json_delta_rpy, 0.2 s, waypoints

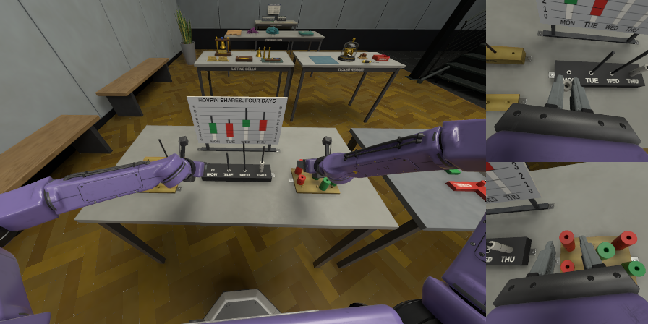R 584 -311 106, 74 2 -67, 3 -100 0, 48. L 576 126 134, 70 -18 -69, -25 -97 0, 17. Base. Head -4 46. Camera 130 -6 609, 69 -5 -72, -8 -100 0

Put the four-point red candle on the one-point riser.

{"right": {"position": {"x": -0.1, "y": 0.0, "z": 0.3}}, "left": {"position": {"x": 2.4, "y": -50.0, "z": 18.8}, "rotation": {"roll": 0.0, "pitch": 0.0, "yaw": -2.5}, "grip": 0.09}}
